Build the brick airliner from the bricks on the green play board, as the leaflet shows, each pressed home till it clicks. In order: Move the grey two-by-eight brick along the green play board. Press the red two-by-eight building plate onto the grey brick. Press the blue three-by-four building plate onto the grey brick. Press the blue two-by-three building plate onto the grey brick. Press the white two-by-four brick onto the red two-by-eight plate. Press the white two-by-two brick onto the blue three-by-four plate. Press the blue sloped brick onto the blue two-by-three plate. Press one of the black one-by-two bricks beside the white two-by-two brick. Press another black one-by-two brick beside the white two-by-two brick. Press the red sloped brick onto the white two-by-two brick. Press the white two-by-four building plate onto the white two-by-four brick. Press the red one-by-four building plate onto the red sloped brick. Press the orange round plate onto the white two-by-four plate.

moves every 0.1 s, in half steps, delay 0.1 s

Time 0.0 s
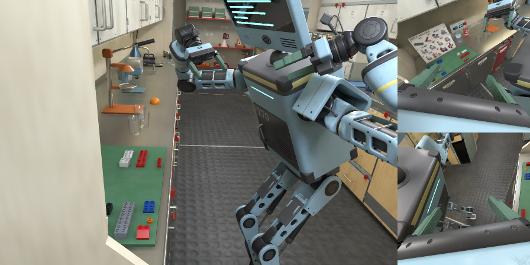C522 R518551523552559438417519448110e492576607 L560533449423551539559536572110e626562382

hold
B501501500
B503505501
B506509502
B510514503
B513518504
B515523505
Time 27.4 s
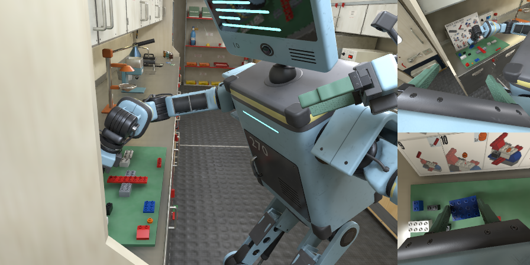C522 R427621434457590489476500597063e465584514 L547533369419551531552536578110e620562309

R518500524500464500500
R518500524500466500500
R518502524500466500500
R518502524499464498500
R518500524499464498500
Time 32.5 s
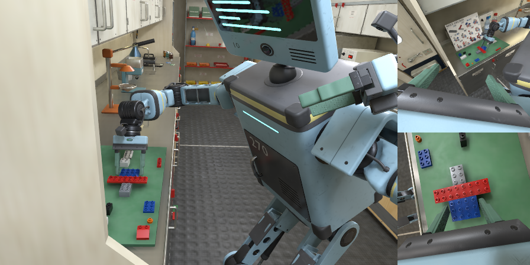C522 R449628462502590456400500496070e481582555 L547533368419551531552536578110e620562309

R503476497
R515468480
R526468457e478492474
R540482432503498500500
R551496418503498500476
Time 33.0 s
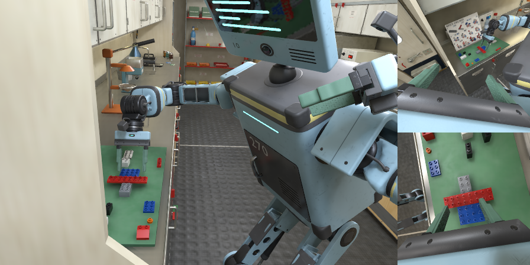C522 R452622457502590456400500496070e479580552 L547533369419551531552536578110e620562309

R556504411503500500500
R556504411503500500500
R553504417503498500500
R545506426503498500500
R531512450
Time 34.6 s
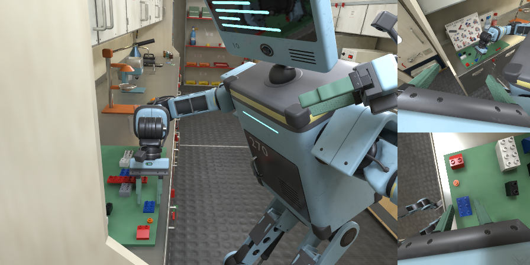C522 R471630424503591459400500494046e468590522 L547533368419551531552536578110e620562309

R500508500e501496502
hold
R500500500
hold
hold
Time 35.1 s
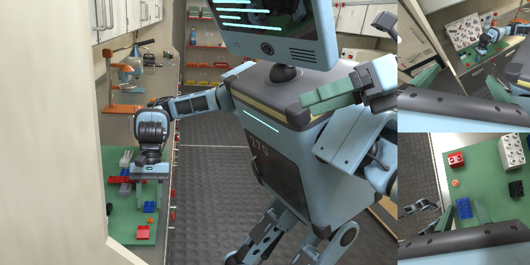C522 R471632424503591459400500494046e468590522 L547533368419551531552536578110e620562309

R500500500500498500460
R500500500500500500460
R500500500500500500460
R500500500
hold
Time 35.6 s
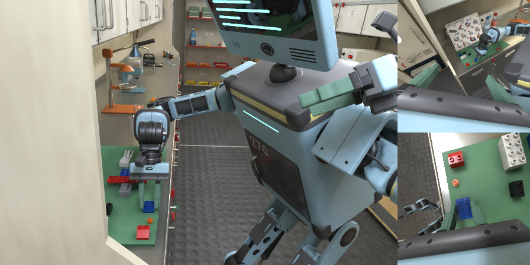C522 R471632424503591459400500494031e468590522 L547533368419551531552536578110e620562309

hold
R498490501
R494480505
R477472516
R460470531500502500500
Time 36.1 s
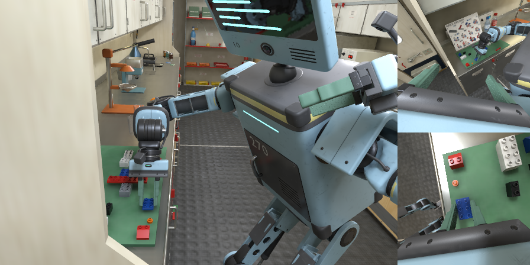C522 R470629424503591459400500494031e468589522 L547533368419551531552536578110e620562309

R447468542
R438466547
R436468548500502500500
R442476546
R456498534
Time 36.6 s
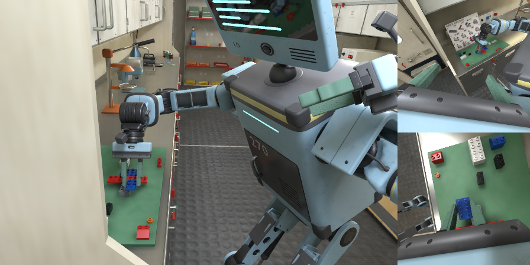C522 R455621436502591459400500495031e469583532 L547533368419551531552536578110e620562309

R471518522
R486526509
R497524503
R500514500
hold
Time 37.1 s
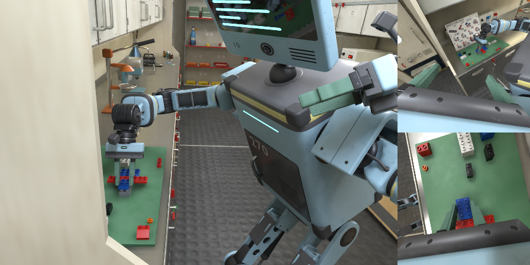C522 R449625440502591460400500495031e471584535 L547533368419551531552536578110e620562309

hold
hold
R501502504497502500500
R502504506
R502504506
hold
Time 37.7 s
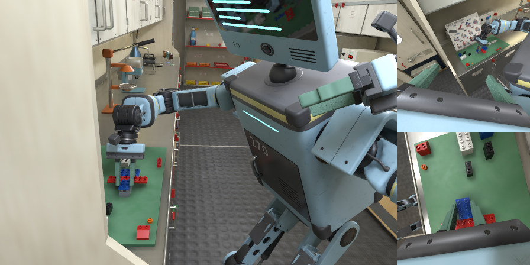C522 R450626441502591458400500496031e471584537 L547533369419551531552536578110e620562309

R500504500
R500504500
R500504500
R500506500
R500514500
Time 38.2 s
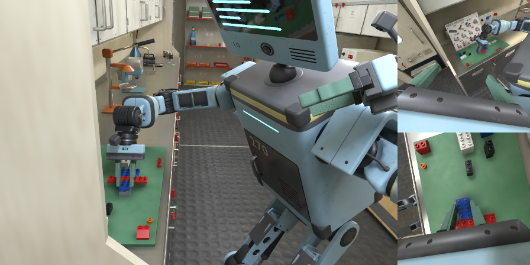C522 R450627442502591458400500496031e472585537 L547533368419551531552536578110e620562309

R500520500
R500528500
R500532500
R500538500
R500544500
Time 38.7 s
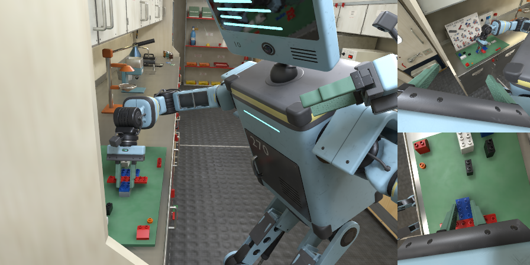C522 R450628441501590457400500496031e472585537 L548533369419550531552536578110e620562309

R500546500
hold
hold
hold
R500524500
R501508502
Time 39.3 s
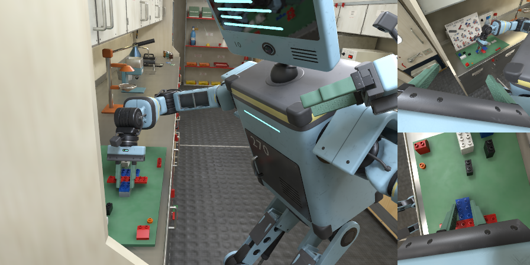C522 R450628441501590456400499496031e472586538 L548533369419551531552536578110e620562309

R501504502
R501502502503500497510
R500504500502500499507
R500502500
hold
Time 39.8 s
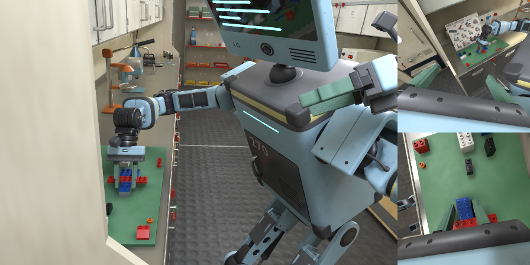C522 R450628442502591458400500496041e472586537 L547533368419551531552536578110e620562309

R500498500
R500488500
R499476496e492484494
R496468477
R491470452500498500500
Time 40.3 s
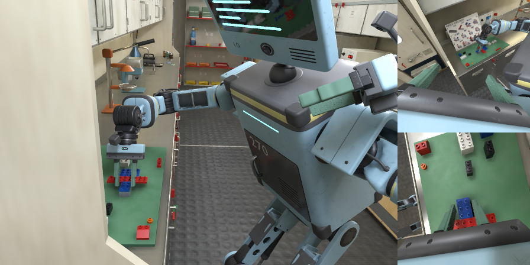C522 R449625441502591458400500496038e471584537 L547533369419551531552536578110e620562309

R487482425
R481498406498496501508
R480506399497496500500
R480506399
R481504403498498501500
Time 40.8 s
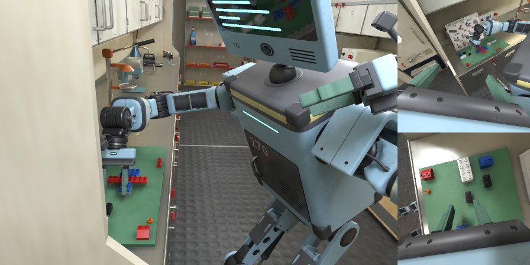C522 R445622421503590457400501494046e465584517 L547533368419551531552536578110e620562309

R483506415
R490508441498498501500
R494510468
R497508487
hold
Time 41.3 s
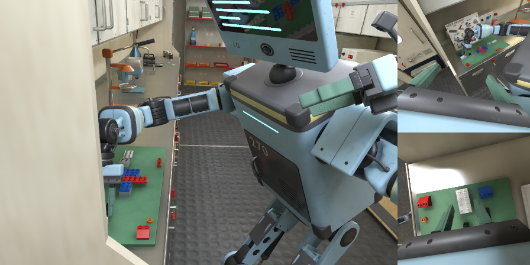C522 R442624402504590457400500492046e464584498 L547533368419551531552536578110e620562309

hold
hold
R500508497
R501516492
R503524487
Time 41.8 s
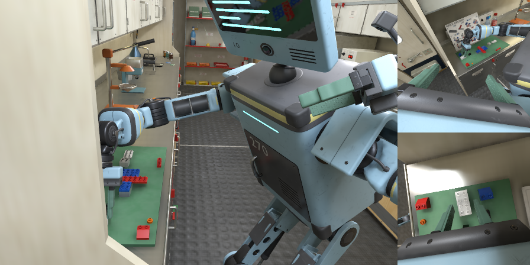C522 R442625401504590457400500492046e465584497 L547533369419551531552536578110e620562309

R503526487498500501500
R501522492
R502516496
R502508499
hold
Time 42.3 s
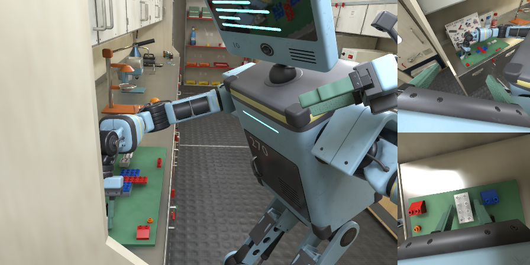C522 R442631399503590456400500492046e466587495 L547533368419551531552536578110e620562309

hold
R500500500500500500460
R500500500500500500460
R500500500500500500460
R500500500500500500490
R500500500500500500490
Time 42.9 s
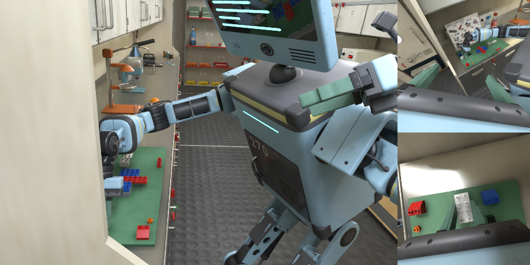C522 R442631399503590456400500492030e466587495 L547533368419551531552536578110e620562309

R500500500500500500490
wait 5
R500488500
R500476503
R501462510
R502456524
R505464553
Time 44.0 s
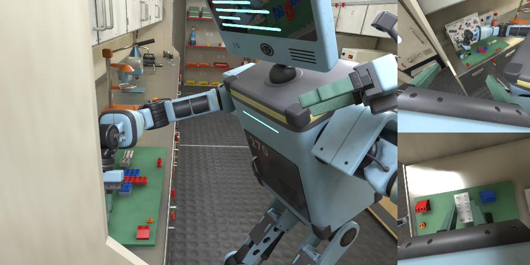C522 R443625400503590456400499492030e465585496 L547533368419551531552536578110e620562309

R510482580500502500500
R512494595
R511494598500502497500
R513494599500502497500
R513494599502502499500
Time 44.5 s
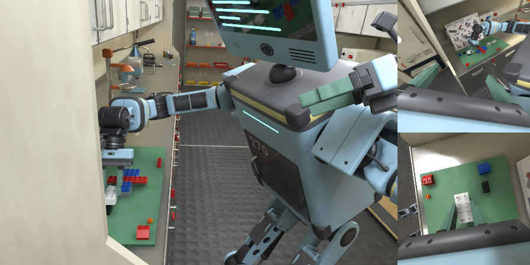C522 R445620423502590456400500494030e465584517 L547533369419551531552536578110e620562309

R511494598500502500500e524486594
R510496596500502500500
R510500586
R509506570502502499500
R505514543
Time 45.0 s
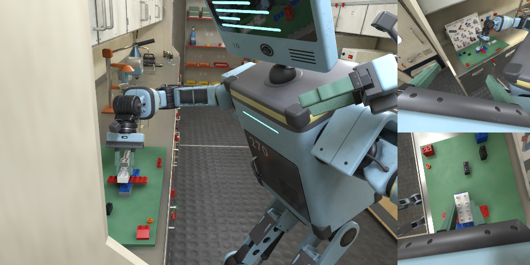C522 R448619448501590456400499496030e473581542 L547533369419551531552536578110e620562309

R500520518
R500514503
R500506500
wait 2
R500502500
hold
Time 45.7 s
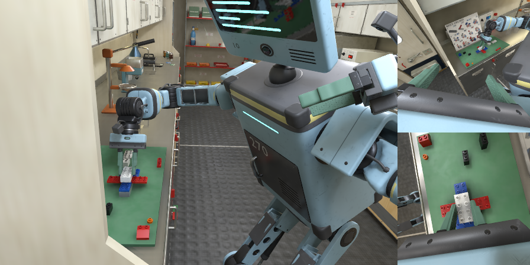C522 R449622452501590456400500496030e476582547 L547533368419551531552536578110e620562309

R500504500
R500504500
R500506500
R500506500
R501514502
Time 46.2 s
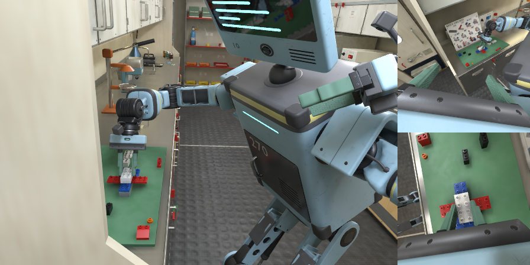C522 R449623452501590456400500496030e476582547 L547533368419551531552536578110e620562309

R501524502
R500532500501500502500
R500536500
R500542500
R500548500
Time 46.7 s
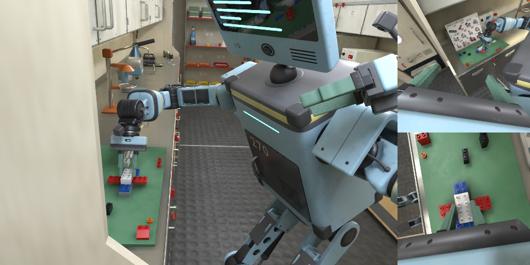C522 R449624452500589455400498496030e476583548 L548533369419550531552536578110e620562309

R500548500
hold
R500548500
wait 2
R500526500
R501508502
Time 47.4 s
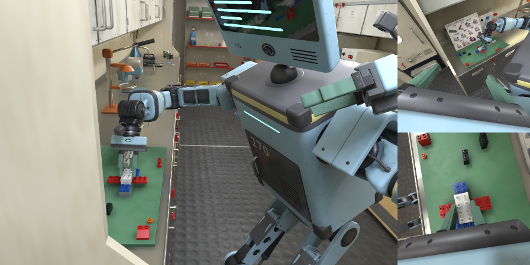C522 R449624452500589454400498496030e477583548 L548533369419550531552536578110e620562309

R501504502
R501502502504500499510
R501502502504500499507
hold
R499500498500500500500
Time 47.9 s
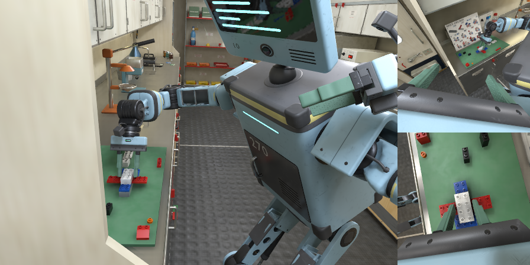C522 R449624452501590456400499496040e476583548 L547533369419551531552536578110e620562309

hold
R500492500
R500480503
R498466510
R494458521
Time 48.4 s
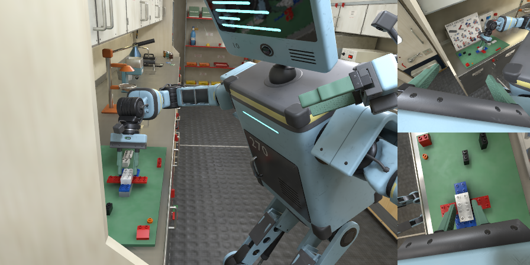C522 R449622452500590456400499496037e476582548 L547533368419551531552536578110e620562309

R486470546502502499500
R480492572503504497508
R475504586502506499500e538478554
R474506590502506499500e541476555
R472508591502504499500e541480549
